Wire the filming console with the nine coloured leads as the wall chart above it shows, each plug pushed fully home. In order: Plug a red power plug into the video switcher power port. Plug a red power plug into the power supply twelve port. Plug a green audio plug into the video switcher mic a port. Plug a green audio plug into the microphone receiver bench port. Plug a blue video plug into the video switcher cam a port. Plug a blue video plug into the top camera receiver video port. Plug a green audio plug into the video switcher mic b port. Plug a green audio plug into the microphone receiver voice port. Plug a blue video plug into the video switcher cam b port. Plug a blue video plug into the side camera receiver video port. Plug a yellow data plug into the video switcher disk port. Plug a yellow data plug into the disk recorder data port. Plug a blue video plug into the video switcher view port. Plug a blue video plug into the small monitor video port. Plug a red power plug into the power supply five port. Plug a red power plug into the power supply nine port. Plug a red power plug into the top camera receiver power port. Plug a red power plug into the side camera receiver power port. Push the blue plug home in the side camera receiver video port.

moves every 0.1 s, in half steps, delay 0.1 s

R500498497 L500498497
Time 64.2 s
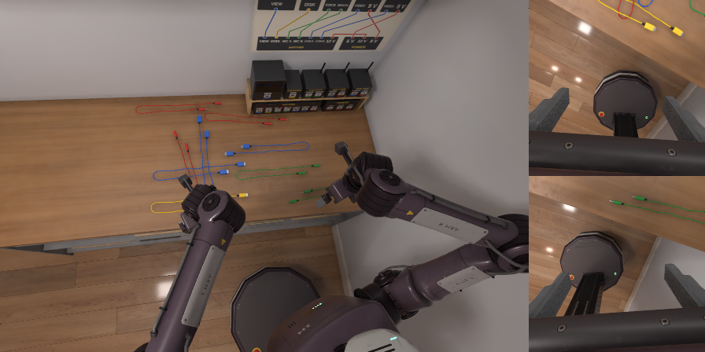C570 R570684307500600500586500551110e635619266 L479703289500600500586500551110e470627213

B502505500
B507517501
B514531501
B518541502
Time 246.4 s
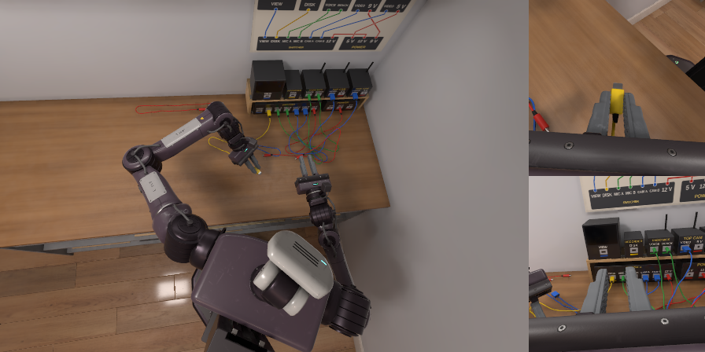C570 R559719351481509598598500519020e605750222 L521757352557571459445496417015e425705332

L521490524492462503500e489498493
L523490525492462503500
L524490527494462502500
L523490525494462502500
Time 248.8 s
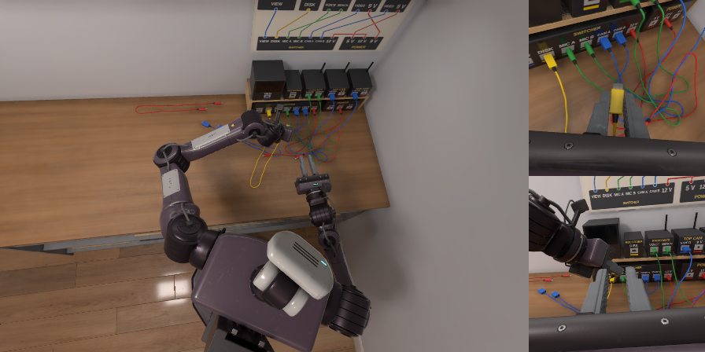C570 R559719351481509598598500519020e605750222 L550744396540571558590480461015e452714341

L520490541506464511500
L518492542506464513500
L518494545506464513500
L516500546504464515500
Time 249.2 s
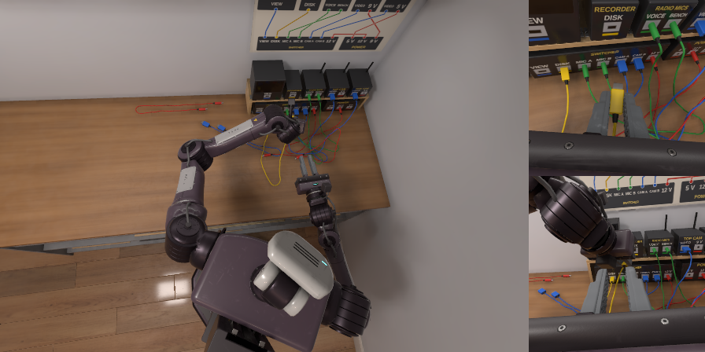C570 R559719351481509598598500519020e605750222 L555742406516571569599489488015e472711343

L513506548501468514500
L512514554500474513500
L508514555501482507500
L504510550500492503500
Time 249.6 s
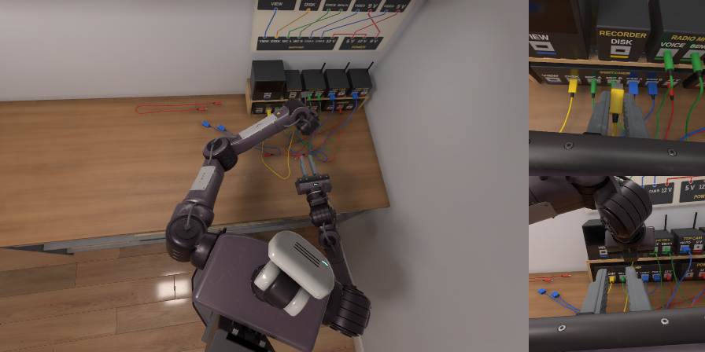C570 R559719351481509598598500519020e605750222 L558745418493571570599500510015e489704342

L498504540500498500500
L497500525
L496500514502502499500
hold
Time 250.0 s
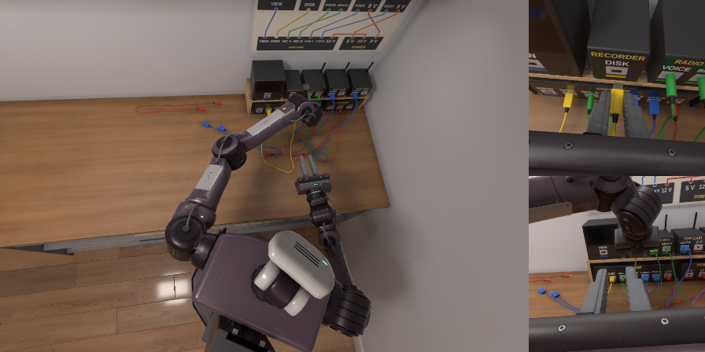C570 R559719351481508598598500519020e605750222 L558746425491571570599500513015e492701342

L497498500
hold
hold
hold
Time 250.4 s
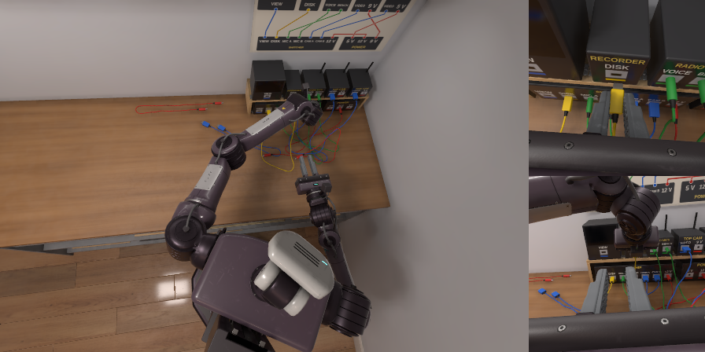C570 R559719351481508598598500519020e605750222 L558746426491570571599500512015e491701342

hold
L496498498
L495498497
hold
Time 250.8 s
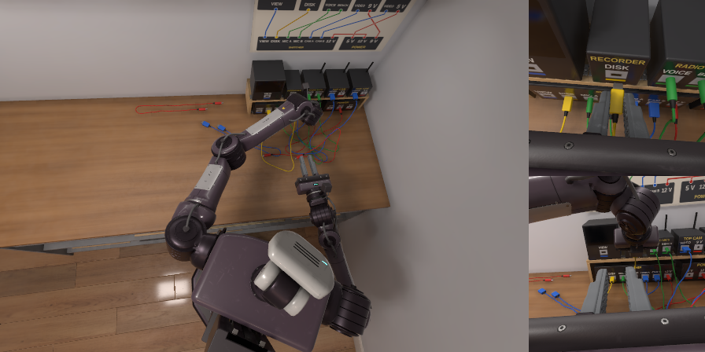C570 R559719351481508598598500519020e605750222 L558746426491570571599500512015e491701343

hold
hold
hold
L498500507
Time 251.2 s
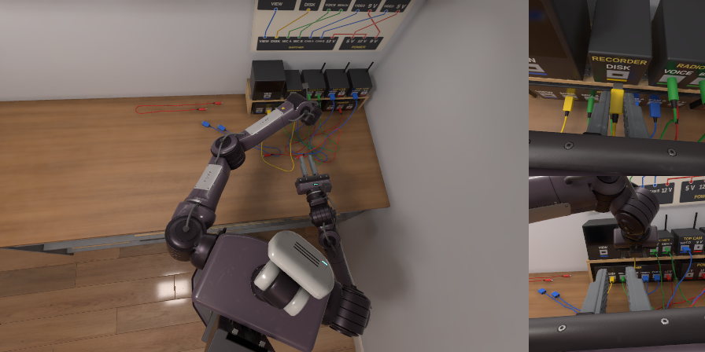C570 R559719351481508598598500519020e605750222 L558746426491570571599500512015e491701343

L494502515
L494500515
L496498511
L497496510
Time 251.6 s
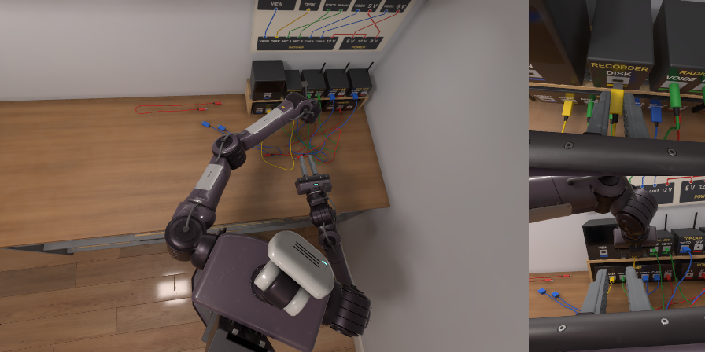C570 R559719351481509598598500519020e605750222 L557747429491570570599500512015e492700342

L494500512e516484495
L496500521e518484496
L496502524
L496502521
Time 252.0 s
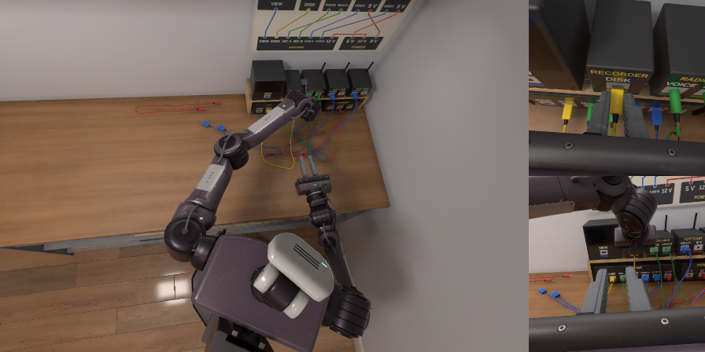C570 R559719351481508598598500519020e605750222 L557746431491571570599500512015e494698342

L496502511
L498500504
L499500496
L498500494
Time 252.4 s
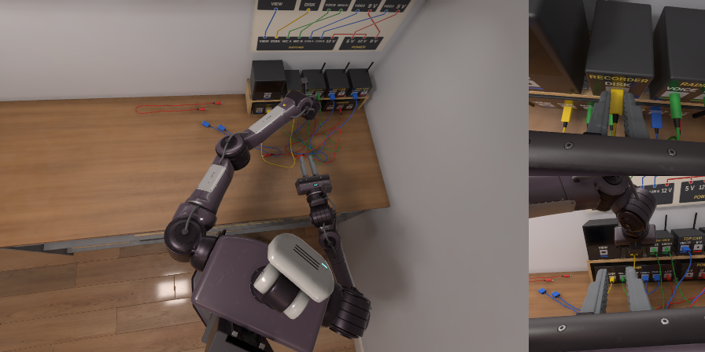C570 R559719351481508598598500519020e605750222 L557746431491571570599501513015e494698342

hold
hold
hold
hold
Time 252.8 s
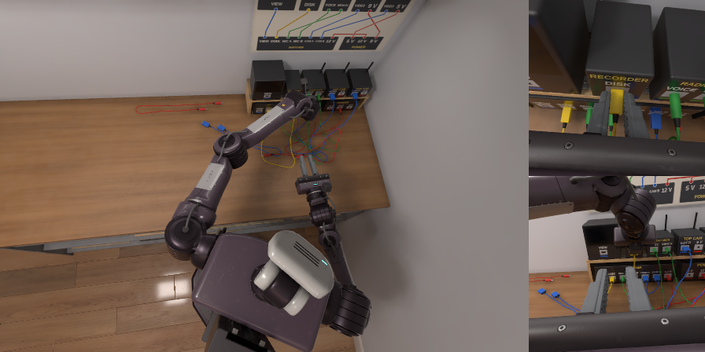C570 R559719351481508598598500519020e605750222 L557746431491570571599500512015e493698343

hold
hold
hold
L499500496498500501510
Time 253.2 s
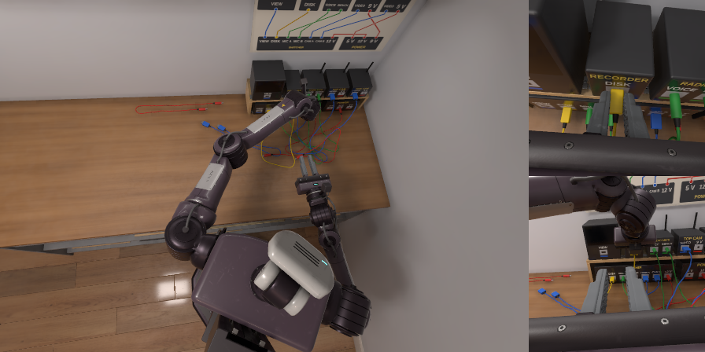C570 R559719351481508598598500519020e605750222 L557746431491570571599500512015e493698343

hold
hold
hold
L498496497
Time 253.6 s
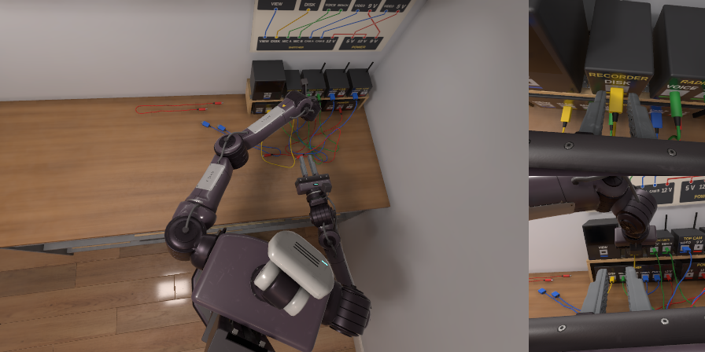C570 R559719351481509598598500519020e605750222 L557747431491570570599501512025e493698342

hold
hold
hold
hold
Le496518498
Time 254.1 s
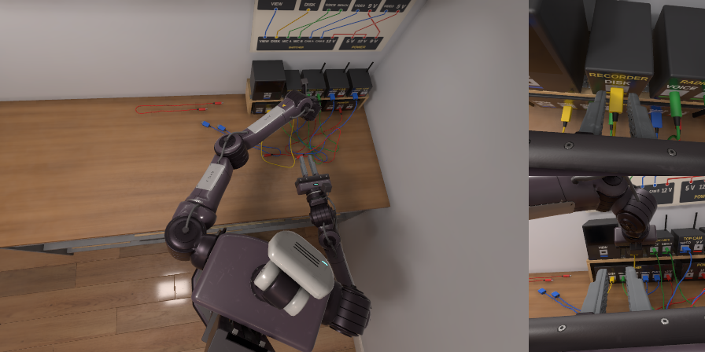C570 R559719351481508598598500519020e605750222 L557746431491570570599501512025e493698342

Le489536496
Le489540493
Le494534492
L499498498502500499500e495532491
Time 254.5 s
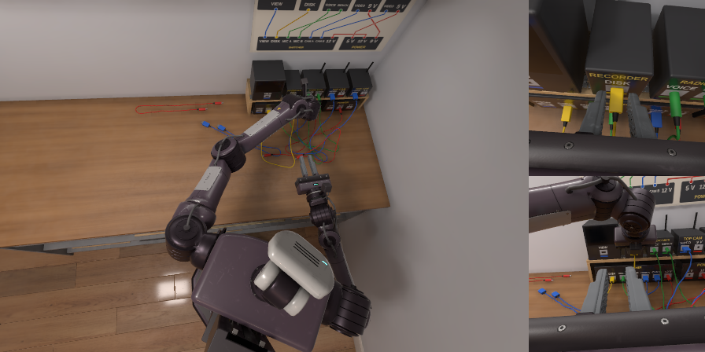C570 R559719351481509598598500519020e605750222 L557746431491571570599501512025e491706341

Le498526491
hold
L498498497
hold
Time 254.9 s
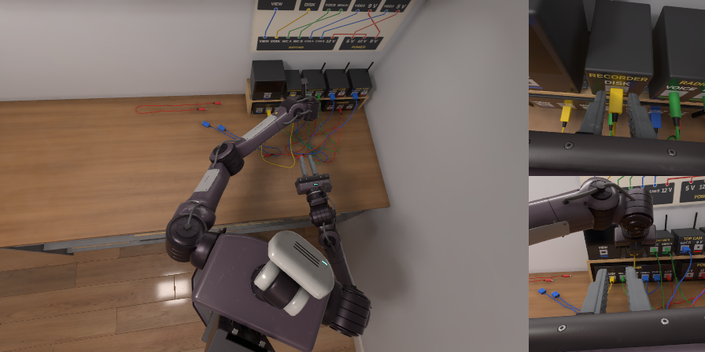C570 R559719351481508598598500519020e605750222 L557746431491570571599500512025e490710340

hold
L496486488
L496470475
L498458458
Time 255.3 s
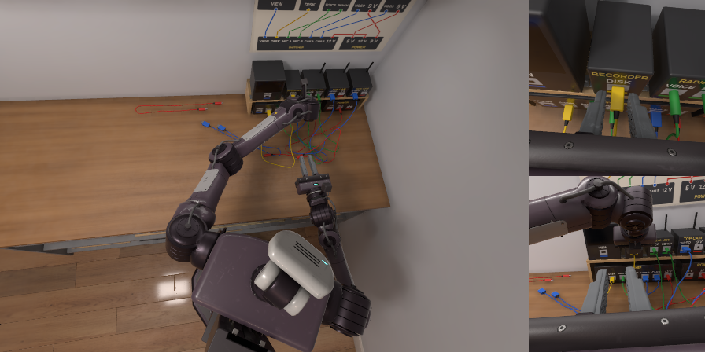C570 R559719351481509598598500519020e605750222 L557744429491570571599500512025e488711340

L498456443500500500504
L487462423
L471470408
L454486406
